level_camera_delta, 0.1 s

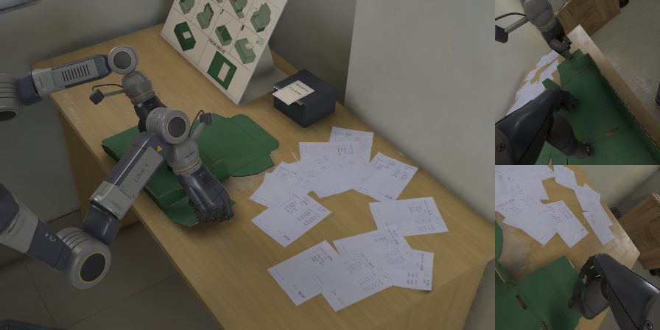R -87 1036 992, -18 98 11, 83 21 -51, 6, tips 18 34 103, 18 67 105, 6 44 67, -10 40 58, -21 40 53. L -208 1043 1194, 2 100 0, -69 1 72, 83, tips 15 3 124, 21 -97 125, 4 -94 125, -12 -97 122, -28 -97 106. Base. Camera 1060, 0 67 74, 100 0 0

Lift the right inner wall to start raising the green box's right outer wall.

R494486511505499507494t500503499i501490497m501500497r500501499l500500499 L498509499501501504502t500499501i500499500m501494502r500500500 B500500500
